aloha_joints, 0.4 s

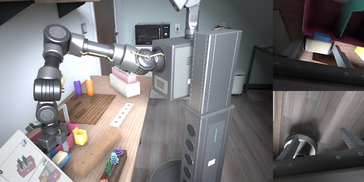R joints 97 53 -110 98 -75 2 134, 505 -416 35, 0 0 -100, 0 -100 0, 110. L joints 145 63 73 105 51 13 -41, -28 702 66, 0 0 -100, 71 -70 0, 83. Torso joints 633. Camera -721 677 604, 83 -39 -40, -44 -90 -4
[2.533, 1.094, 1.276, 1.838, 0.895, 0.221, -0.718, 0.76, 1.694, 0.931, -1.921, 1.707, -1.313, 0.040, 2.339, 1.00, 0.633]

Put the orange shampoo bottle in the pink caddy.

[2.536, 1.071, 1.247, 1.848, 0.918, 0.240, -0.718, 0.81, 1.694, 0.932, -1.921, 1.706, -1.312, 0.040, 2.337, 1.00, 0.633]
